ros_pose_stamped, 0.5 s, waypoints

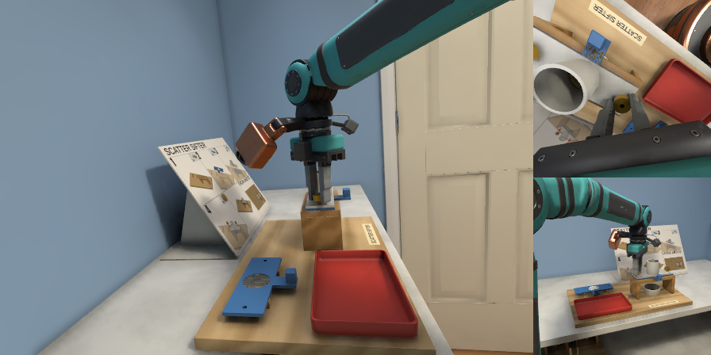R 653 59 134, 0 0 -100, -99 -13 0, 25. Camera 162 400 279, 90 -41 -16, -43 -90 -10
pose: {position: {x: 0.6535, y: 0.0591, z: 0.1338}, orientation: {x: -0.752, y: 0.659, z: 0.000, w: 0.002}}
gripper: {position: 0.0252}

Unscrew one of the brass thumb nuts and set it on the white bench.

pose: {position: {x: 0.6534, y: 0.0592, z: 0.1356}, orientation: {x: -0.846, y: 0.533, z: 0.000, w: 0.002}}
gripper: {position: 0.0152}
